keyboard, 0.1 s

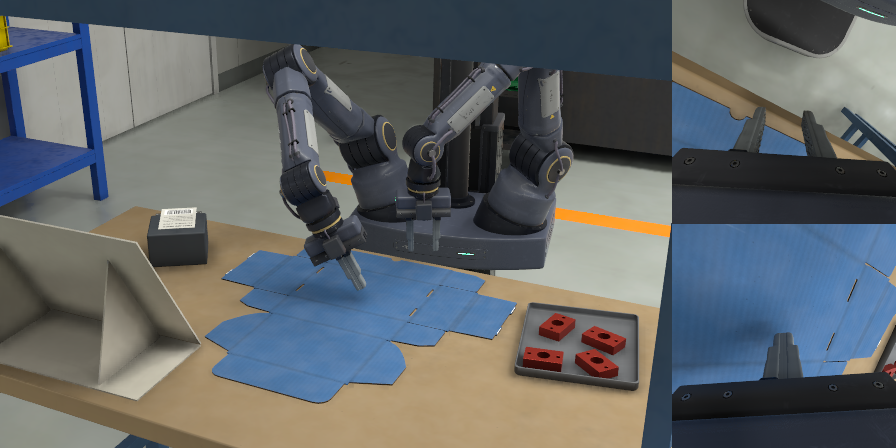R 33 822 1636, 46 88 -10, 88 -47 -4, 0. L 172 826 1819, 3 100 5, 100 -3 -3, 40. Base. Camera 860, -1 39 92, 100 1 0

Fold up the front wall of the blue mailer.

R> f3 L> f2 s1
